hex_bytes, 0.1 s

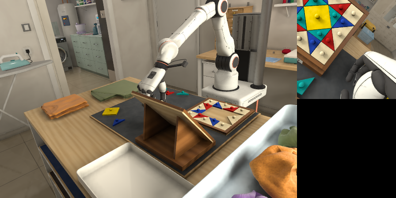R -10 452 902, 1 100 0, -73 1 -68, 11, tips 24 43 154, 25 90 156, 9 61 105, -14 57 94, -30 55 84. Base. Camera 510, -4 40 92, 99 10 0

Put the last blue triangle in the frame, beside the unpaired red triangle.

72D8CB800800800800EB9800800800800800800800800800800800800800800800800800800
